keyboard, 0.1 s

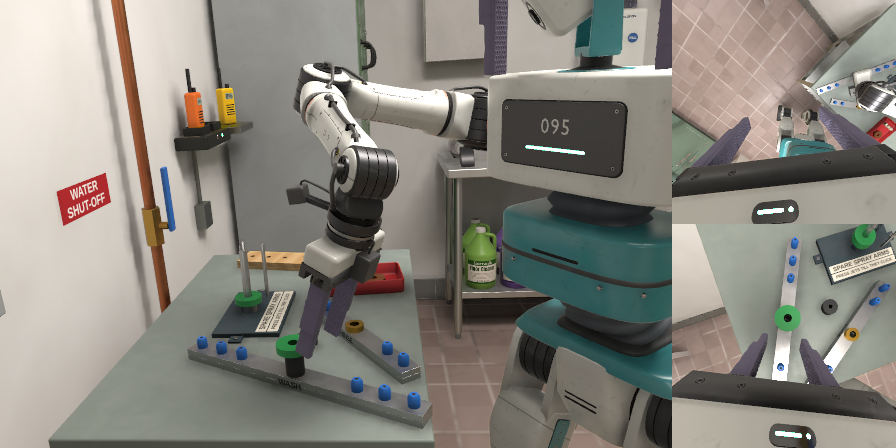R -46 367 715, -30 94 19, 54 0 84, 60. L 197 4 477, 0 100 1, -73 -1 69, 128. Base. Camera 459, -2 27 96, 100 6 0

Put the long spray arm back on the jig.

R> a1 f5 w1
